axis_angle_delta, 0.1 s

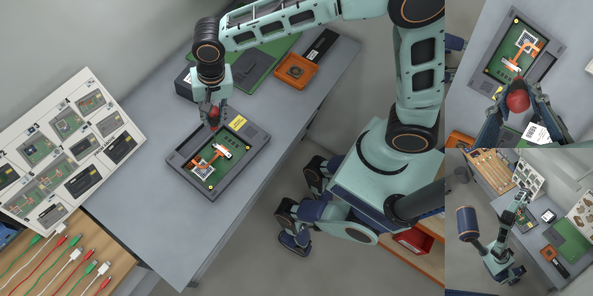R 467 237 191, 0 -1 -100, 70 71 -1, 31. Base. Camera 177 574 884, 27 -36 -89, -79 -61 0

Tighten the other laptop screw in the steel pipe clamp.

position: 0.1 0.1 -0.1; rotation: 0.00 0.00 1.00 22.1; gripper: 0.0
base: 0.0 0.0 0.0
